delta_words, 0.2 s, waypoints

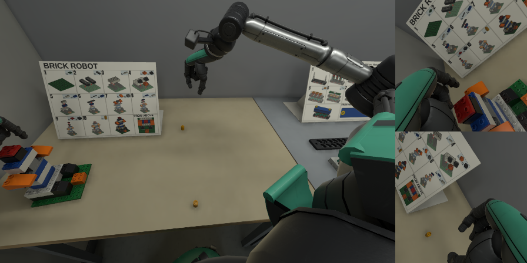R 3 246 467, 0 100 0, -64 0 77, 22, tips 15 21 124, 15 73 125, 7 44 74, -10 40 66, -22 39 60. L -449 312 231, -13 99 0, 17 3 -99, 65, tips 15 8 124, 15 -102 125, 6 -43 74, -10 -40 66, -21 -39 60. Base. Head -34 40. Camera 490, 3 69 72, 100 -5 0

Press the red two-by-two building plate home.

R up 1 near 1 open 1t500500500i500499500m500500500r500500499l500500499 L up 28 cw 2 close 31t500477500i500521500m500500500r500500500l500500500 B500500500 E501500
